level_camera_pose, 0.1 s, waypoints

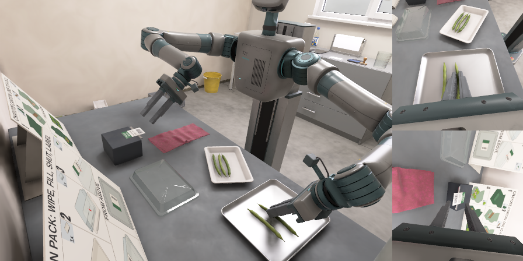R -165 443 836, -62 64 -46, -52 -77 -38, 45. L 246 545 481, -38 82 43, 75 0 66, 9. Base. Camera 567, 2 51 86, 100 -4 0
R459611459438564454448423462045 L562636370462582543575500566009 B500500500

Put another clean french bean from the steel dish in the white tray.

L561633371462582543575500566008
